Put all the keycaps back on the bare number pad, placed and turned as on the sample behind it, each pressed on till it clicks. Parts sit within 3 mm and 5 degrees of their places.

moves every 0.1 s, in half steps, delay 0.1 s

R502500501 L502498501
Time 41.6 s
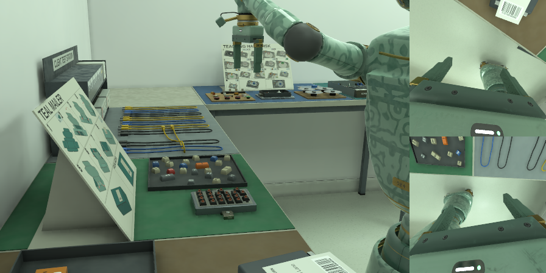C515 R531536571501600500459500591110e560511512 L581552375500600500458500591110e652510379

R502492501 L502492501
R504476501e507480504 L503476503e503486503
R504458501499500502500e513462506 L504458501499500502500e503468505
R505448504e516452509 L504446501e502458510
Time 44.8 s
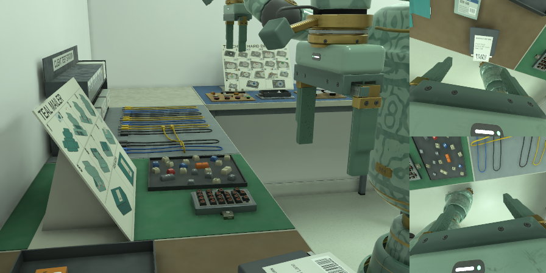C515 R522520569501600500477500597110e545496508 L533537367500600500476500597110e606496362

B525515476
B525515477
B524515478
B523514478
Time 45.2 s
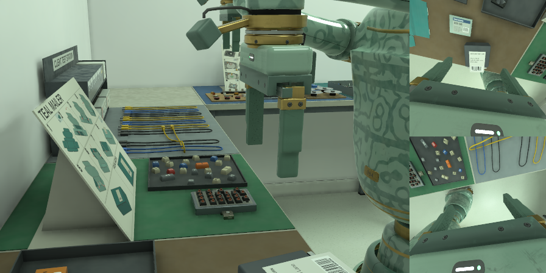C515 R518521569501600500484500599110e537496506 L516537366500600500483500599110e588496356

B522513479
B521513480
B520513481
B519512482
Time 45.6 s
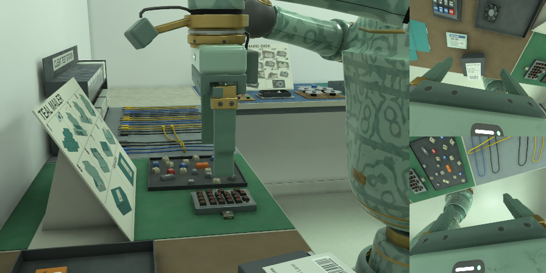C515 R516521569501600500490500599110e530496505 L500537367500600500489500599110e571496352

B517510485
B515509486
B513508488
B511507489
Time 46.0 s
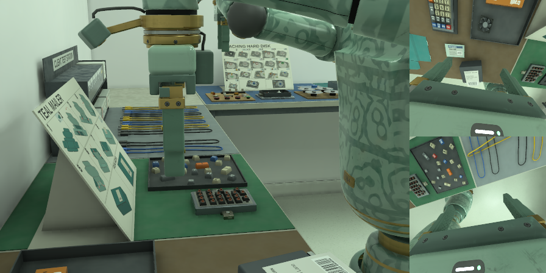C515 R513521568501600500494500600110e524496504 L490537368500600500493500600110e559496349

B509506492
B507504494
B505503496
hold
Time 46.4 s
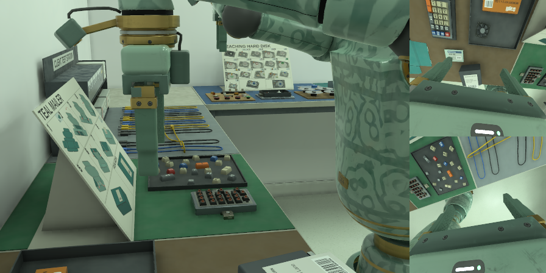C515 R512521568501600500496500600110e521496504 L483537368500600500496500600110e552496348

hold
hold
hold
hold
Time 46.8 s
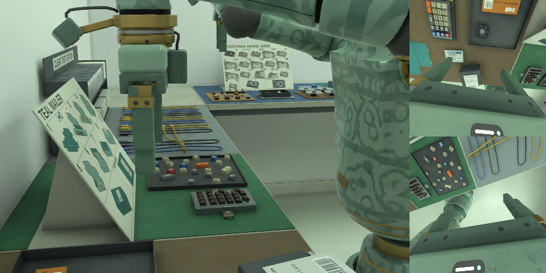C515 R512520568501600500497500600110e521496504 L483537368500600500496500600110e551496348

L483496501
L468494503
L465498506
L472506505
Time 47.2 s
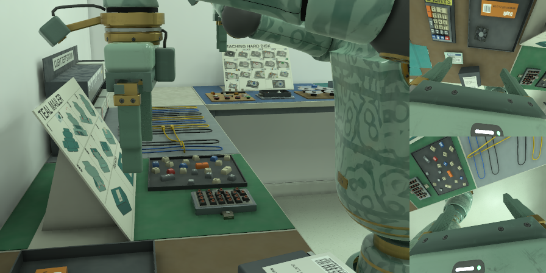C515 R512520568501600500497500600110e521496504 L478536369500600500496500600110e548496350

L483508501
L493508499
L498506499
hold
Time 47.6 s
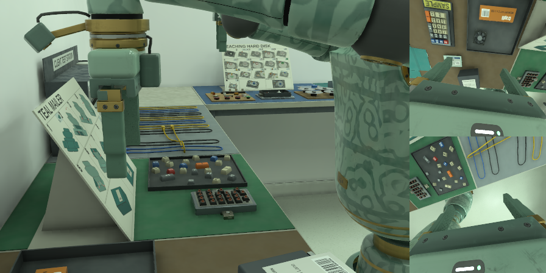C515 R512521568501600500497500600110e521496504 L475538369500600500496500600110e544496353

L502500501
hold
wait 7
R505498504501500498500
R509498511504498495500
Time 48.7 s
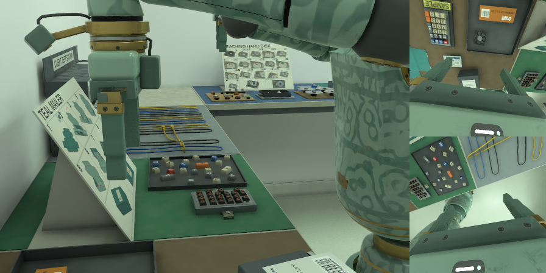C515 R512521568501600500497500600110e521496504 L475539369500600500496500600110e544497353

R515496516508498491500
R520494523511496488500 L502498501
R526492528515496483500
R533490535517494478500
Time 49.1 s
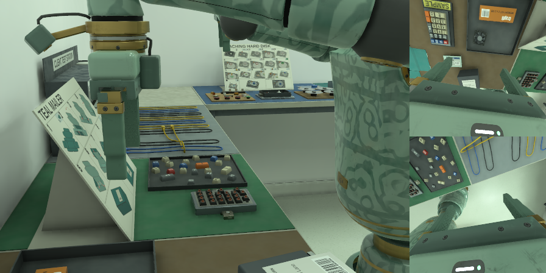C515 R515520572508599506494494600110e520498505 L475538369500600500496500600110e544497353

R541486539519494472500e488532519
R548480542523494467500e486542525
R552472543526494462500e487548526
R559462544528496453500e488552532 L501498498
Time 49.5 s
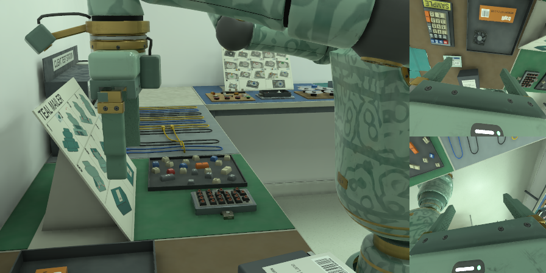C515 R524516581529593522487481597110e518504509 L475538369500600500496500600110e544497353

R564452543531498447500e490556529
R566444537530500441500e493562529
R566434528531502437500e498568530
R559426518534506434500e500572530
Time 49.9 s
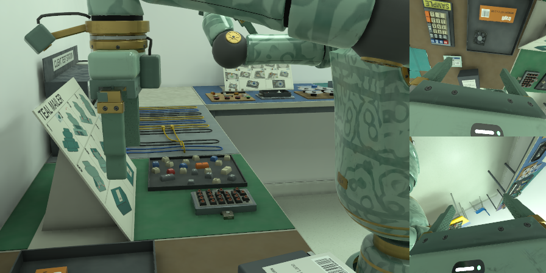C515 R537505589561568540475468592110e516515515 L475538369500600500496500600110e544497353

R549418508537508434500e506576527
R537412498538508432500e510578528
R523406489538508430500e517578529
R507404477539508428500e522580530
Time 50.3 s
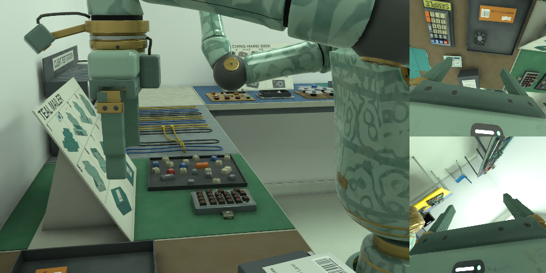C515 R546488590585520548462461584110e516530521 L475538369500600500496500600110e544497353

R486406464542506428500e526580528
R463408451543506424500e533584529
R437414439543504421500e540582533
R414424425544504416500e546584538
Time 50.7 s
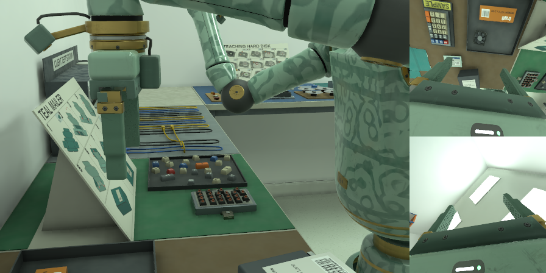C515 R541468581581460542444463574110e522547527 L475538369500600500496500600110e544497353

R384442408548508409500e557586547
R350472386555518399500
R329512370557538396500
R343550370561568413500e582554615
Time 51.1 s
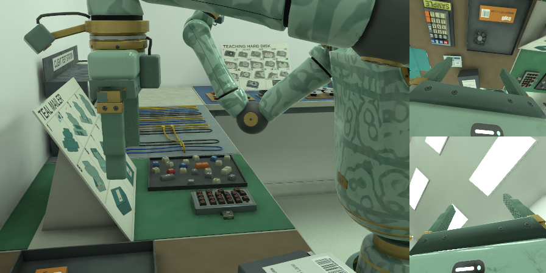C515 R513459560536407512431482570110e533564537 L475538369500600500496500600110e544497353

R379572377567592442500e576524631
R413584386576608471500e569500630
R442594393582610498500e563482619
R461602396585600519500e556470608
